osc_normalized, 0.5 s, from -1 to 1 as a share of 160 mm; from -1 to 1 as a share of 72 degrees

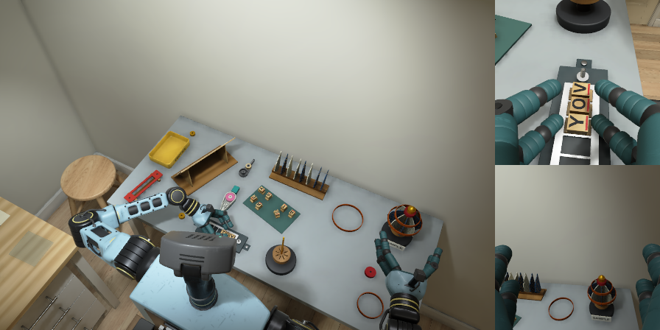R 369 -389 458, 98 19 -9, 18 -98 -7, 112, tips 19 -66 131, 19 66 131, -19 66 131, -19 -66 131. L 378 154 47, 8 -82 -57, -100 -10 1, 28, tips 19 23 132, 19 -22 131, -19 -21 131, -19 21 131. Base. Camera -180 -255 1366, 52 29 -80, 47 -88 -1

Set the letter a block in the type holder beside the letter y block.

[0.000, 0.000, 0.000, 0.000, 0.000, 0.000, -1.00, 0.000, 0.000, 0.000, 0.000, 0.000, 0.000, 0.000, 0.000, 0.000, 0.000, 0.000, 0.000, 0.036, -0.011, 0.172, 0.000, 0.001, 0.016, 0.49, 0.000, -0.010, -0.002, 0.000, 0.013, 0.000, 0.000, 0.000, 0.000, 0.000, 0.000, 0.000, 0.000, 0.000, 0.000]
